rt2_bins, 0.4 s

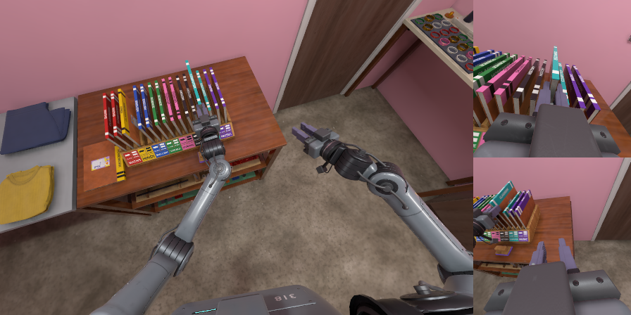R 496 -274 256, 84 33 -43, 37 -93 0, 28. L 673 74 210, 98 18 -9, 18 -98 0, 12. Base. Camera 215 -8 789, 36 -5 -93, -14 -99 0

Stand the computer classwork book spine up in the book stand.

0 128 128 128 128 128 128 180 122 127 102 127 132 128 255 128 128 128
